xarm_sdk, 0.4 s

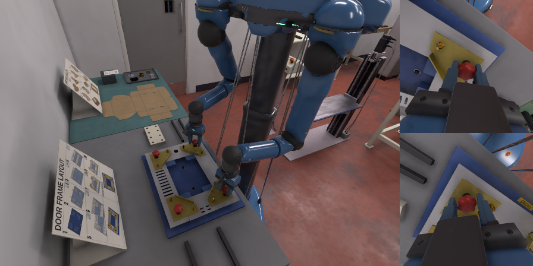R 174 -222 69, 1 0 -100, -24 97 0, 43. L 346 72 69, 0 0 -100, 18 98 0, 33. Base. Camera 874 281 861, -64 -43 -64, -58 81 3
right.set_servo_cartesian([173.6, -221.6, 69.1, 179.9, 0.3, -166.1])
right.set_gripper_position(389)
left.set_servo_cartesian([345.6, 72.1, 68.8, 180.0, 0.0, 169.7])
left.set_gripper_position(301)
base.move(0.0, 0.0, 0.0)

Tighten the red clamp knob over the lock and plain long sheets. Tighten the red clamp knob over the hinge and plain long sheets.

right.set_servo_cartesian([173.3, -222.0, 69.3, 179.7, 0.1, -134.9])
right.set_gripper_position(418)
left.set_servo_cartesian([344.6, 72.1, 69.4, 179.7, 0.0, 201.0])
left.set_gripper_position(413)
